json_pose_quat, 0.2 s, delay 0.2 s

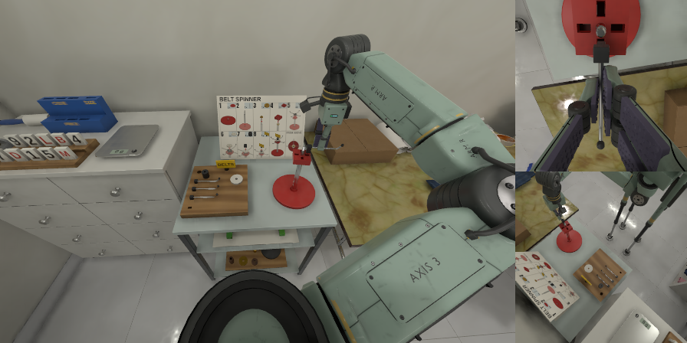R 678 -232 252, -1 -3 -100, 99 -17 0, 4. Base. Head -3 45. Camera 237 -4 586, 70 -4 -71, -5 -100 0
{"arm": {"position": [0.678, -0.232, 0.252], "rotation": [0.010, 0.765, 0.644, -0.012], "gripper": 0.004}, "base": [0.000, 0.000, 0.000], "head": [-0.050, 0.792]}

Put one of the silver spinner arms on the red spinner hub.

{"arm": {"position": [0.679, -0.232, 0.239], "gripper": 0.000}, "head": [-0.049, 0.792]}
